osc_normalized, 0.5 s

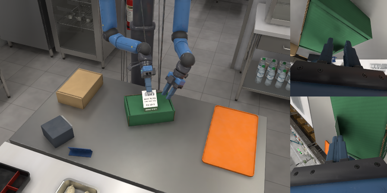R 504 6 159, 72 10 -68, -68 -9 -73, 0. L 510 102 126, 26 -46 -85, 84 54 -3, 28. Base. Camera 1646 -105 1111, -75 6 -66, 5 100 3

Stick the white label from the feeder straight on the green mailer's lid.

[-0.137, -0.018, -0.207, 0.000, 0.000, 0.000, 1.00, 0.055, -0.155, -0.010, -0.023, -0.032, -0.190, 0.40, 0.000, 0.000, 0.000]
